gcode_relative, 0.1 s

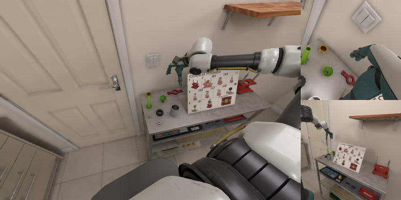R 462 -401 313, 0 0 -100, 100 0 0, 96, tips 15 -12 123, 24 105 124, 6 106 125, -10 40 66, -21 39 59. Base. Head -27 48. Camera 65 -43 698, 59 -30 -75, -45 -89 0

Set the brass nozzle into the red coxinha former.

G91 G1 X1.1 Y0.4 Z-0.2
M100 (base) 11.9 3.3 1.9
